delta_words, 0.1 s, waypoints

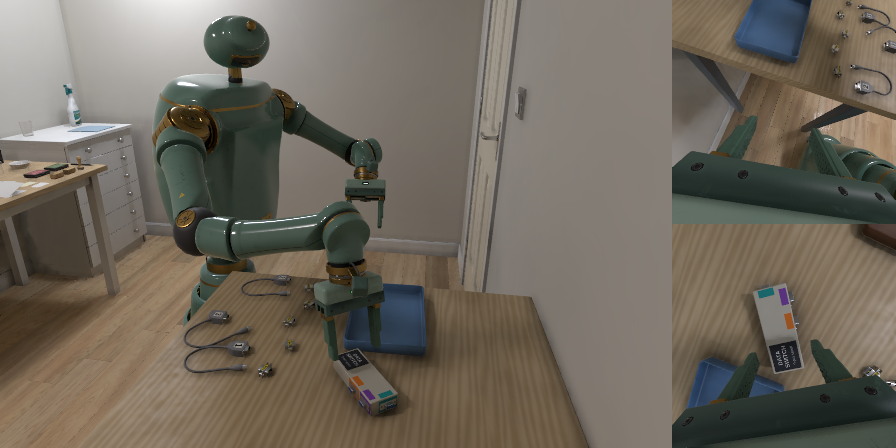R 29 491 676, 10 98 -19, -90 0 -44, 72. L 74 458 1181, -6 79 -61, -100 0 10, 72. Camera 559, 0 36 93, 100 1 0

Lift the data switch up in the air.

R right 5 down 30 near 1 tipaway 0 L near 1 tipaway 0
